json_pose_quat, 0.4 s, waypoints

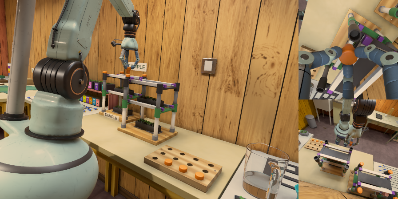R 420 163 375, 0 0 -100, 100 -1 0, 23, tips 0 -19 145, 17 10 145, -17 10 145. Base. Camera -312 -557 401, 78 60 -19, 62 -78 8
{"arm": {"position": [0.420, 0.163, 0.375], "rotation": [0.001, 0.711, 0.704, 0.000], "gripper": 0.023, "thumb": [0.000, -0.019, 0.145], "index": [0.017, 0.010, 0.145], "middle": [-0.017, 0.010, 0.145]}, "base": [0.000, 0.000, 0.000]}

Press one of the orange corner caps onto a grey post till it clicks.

{"arm": {"position": [0.428, 0.182, 0.355], "rotation": [0.000, 0.707, 0.707, 0.002], "gripper": 0.009, "thumb": [0.000, 0.005, 0.131], "index": [-0.014, -0.008, 0.122], "middle": [0.014, -0.008, 0.122]}}
